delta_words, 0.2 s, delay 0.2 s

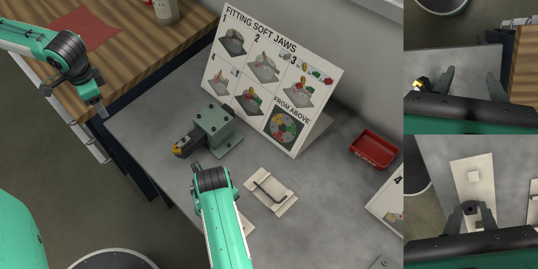R -74 914 311, -1 100 0, 75 1 66, 34. L -386 729 578, 0 100 -1, -46 0 89, 60. Base. Camera 944, -11 84 53, 99 13 0

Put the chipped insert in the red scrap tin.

R left 1 down 2 close 34 L right 0 B500500500
